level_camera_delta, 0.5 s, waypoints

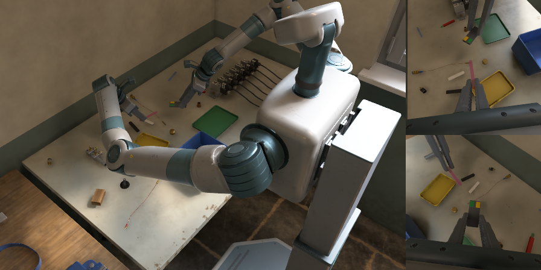R -86 1055 1272, -50 86 3, 5 -1 100, 31. L -251 1053 1174, 39 86 33, 64 1 -77, 9. Base. Camera 1972, 0 70 71, 100 0 0

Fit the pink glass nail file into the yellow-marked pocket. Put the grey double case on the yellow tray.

R522494469499441500469 L548495506500527499491 B500500500
